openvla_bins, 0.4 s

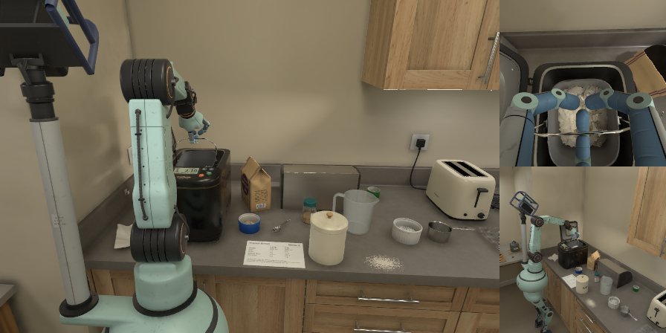R -213 -126 1249, 8 47 88, 82 47 -32, 11, tips 0 -13 132, 11 6 133, -13 7 133. Base. Camera 699, -1 -93 -37

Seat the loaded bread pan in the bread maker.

128 127 127 128 128 128 0 128 128 128 128 128 128 129 128 128 128 128 128
